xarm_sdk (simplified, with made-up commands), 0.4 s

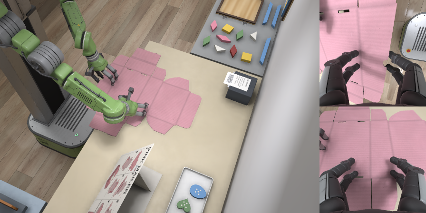R 570 -82 29, 0 66 -75, 100 0 0, 82, tips 18 -49 146, 18 49 147, -18 52 146, -18 -46 146. L 377 2 10, 33 0 -94, -94 -1 -33, 66, tips 18 42 147, 18 -41 147, -18 -41 147, -18 41 147. Base. Camera 939 -721 1179, -19 50 -85, 92 39 2
right.set_servo_cartesian([570.3, -82.4, 28.7, 180.0, -41.6, 90.3])
right.set_gripper_position(551)
right.move_thumb(18.3, -49.2, 146.1)
right.move_index(18.4, 48.5, 146.5)
right.move_middle(-18.4, 52.1, 146.2)
right.move_ring(-18.4, -46.1, 146.0)
left.set_servo_cartesian([377.5, 2.4, 10.2, -160.9, -0.1, -89.4])
left.set_gripper_position(446)
left.move_thumb(18.4, 41.5, 147.1)
left.move_index(18.4, -40.6, 146.7)
left.move_middle(-18.4, -40.6, 146.7)
left.move_ring(-18.4, 41.4, 146.6)
base.move(0.0, 0.0, 0.0)

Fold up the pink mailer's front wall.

right.set_servo_cartesian([564.2, -77.3, 17.1, 180.4, -42.2, 90.0])
right.set_gripper_position(555)
right.move_thumb(18.3, -49.0, 146.1)
right.move_index(18.4, 48.8, 146.5)
right.move_middle(-18.4, 48.1, 147.2)
right.move_ring(-18.4, -50.3, 148.0)
left.set_servo_cartesian([385.3, 2.8, 38.6, -161.4, 0.0, -89.4])
left.set_gripper_position(443)
left.move_thumb(18.4, 40.7, 146.1)
left.move_index(18.4, -40.8, 146.8)
left.move_middle(-18.4, -40.8, 146.8)
left.move_ring(-18.4, 41.8, 146.6)
base.move(0.0, 0.1, 0.0)
